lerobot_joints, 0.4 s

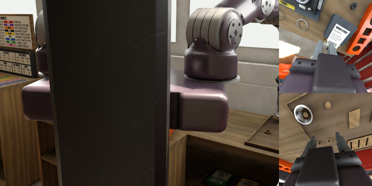R joints 35 67 16 47 0 50 0, 504 -497 90, 0 0 -100, -56 -83 0, 67. L joints 2 29 33 84 0 33 -11, 479 204 167, 1 0 -100, -16 -99 0, 24. Torso joints 851. Base. Camera -672 -167 470, 94 20 -27, 20 -98 -1
{"right_j1.pos": 34.8, "right_j2.pos": 67.1, "right_j3.pos": 15.6, "right_j4.pos": 47.5, "right_j5.pos": -0.1, "right_j6.pos": 49.5, "right_j7.pos": -0.4, "right_grip.pos": 71, "left_j1.pos": 2.3, "left_j2.pos": 29.4, "left_j3.pos": 32.7, "left_j4.pos": 84.1, "left_j5.pos": 0.3, "left_j6.pos": 32.9, "left_j7.pos": -11.5, "left_grip.pos": 26, "t1.pos": 851.5, "forward.pos": 0.0, "left.pos": 0.0, "turn_left.pos": 0.0}

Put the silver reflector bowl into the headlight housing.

{"right_j1.pos": 32.5, "right_j2.pos": 68.5, "right_j3.pos": 14.4, "right_j4.pos": 44.7, "right_j5.pos": 0.0, "right_j6.pos": 46.0, "right_j7.pos": -0.4, "right_grip.pos": 76, "left_j1.pos": 2.3, "left_j2.pos": 29.4, "left_j3.pos": 32.7, "left_j4.pos": 84.0, "left_j5.pos": 0.3, "left_j6.pos": 33.0, "left_j7.pos": -11.5, "left_grip.pos": 24, "t1.pos": 851.5, "forward.pos": 0.0, "left.pos": 0.0, "turn_left.pos": 0.0}
